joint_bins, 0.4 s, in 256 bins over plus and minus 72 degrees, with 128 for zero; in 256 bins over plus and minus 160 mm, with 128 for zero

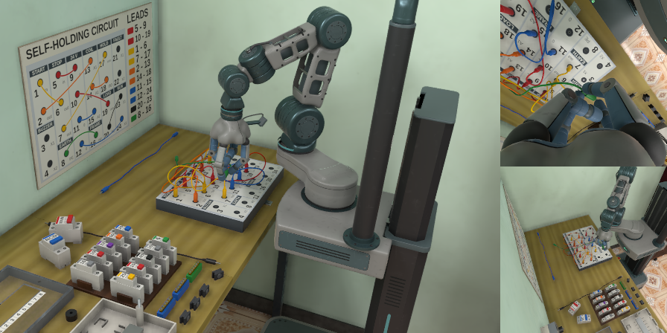R joints 36 -76 -20 145 1 55 -51, 351 30 122, 1 -1 -100, -1 100 -1, 0, tips 0 28 121, 10 0 156, 0 43 158, -11 0 156. Torso joints 587. Base. Camera -162 1314 870, 29 -83 -47, -93 -36 6

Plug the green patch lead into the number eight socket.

157 98 131 131 127 122 130 0 128 128 128 128 128 128 128 128 128 128 128 128 128 128 128 128
